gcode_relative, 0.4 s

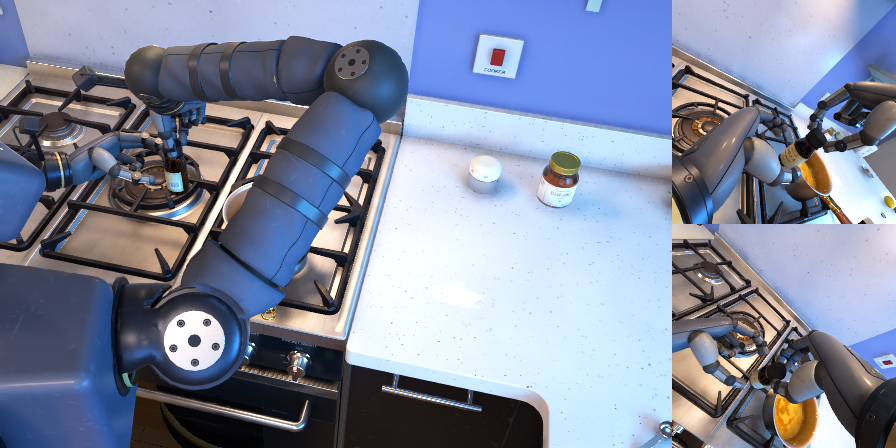R 520 -159 240, 0 0 -100, 99 -14 0, 22, tips 16 27 124, 23 67 126, 6 62 125, -10 43 56, -22 41 51. L 532 -119 187, -24 -95 -22, -97 24 0, 60, tips 15 -10 124, 23 -85 126, 6 -84 125, -10 -41 66, -21 -39 59. Camera -414 -303 952, 71 -10 -69, -9 -99 4

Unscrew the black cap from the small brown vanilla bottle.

T1 G91 G1 X0.0 Y0.0 Z0.0 A0.0 B0.0 C0.0 S6.5
T2 G91 G1 X-6.6 Y-23.4 Z-15.3 A-0.5 B0.2 C0.0 S47.2
T2 M100 (thumb) 0.1 -5.3 0.0
T2 M100 (index) 0.0 6.6 0.0
T2 M100 (middle) 0.5 7.0 0.1
